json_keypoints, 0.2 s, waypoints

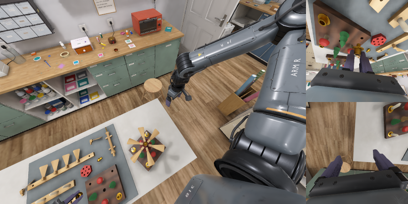R 370 -385 297, 0 0 -100, 0 100 0, 94. L 373 349 141, 13 -52 -84, 99 14 7, 20. Base. Camera 209 -47 862, 37 -35 -86, -69 -72 0
{"right": {"points": [370.3, -385.1, 417.4, 370.5, -441.9, 297.3, 370.5, -327.9, 297.5]}, "left": {"points": [356.8, 411.6, 242.4, 392.2, 351.4, 142.9, 353.0, 345.9, 140.1]}, "base": [0.0, 0.0, 0.000]}

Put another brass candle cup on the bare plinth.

{"right": {"points": [370.3, -385.3, 417.4, 370.4, -441.9, 297.3, 370.4, -327.9, 297.6]}, "left": {"points": [370.2, 408.9, 225.3, 399.4, 334.9, 134.9, 379.7, 330.9, 134.1]}, "base": [-0.1, -0.1, 0.000]}
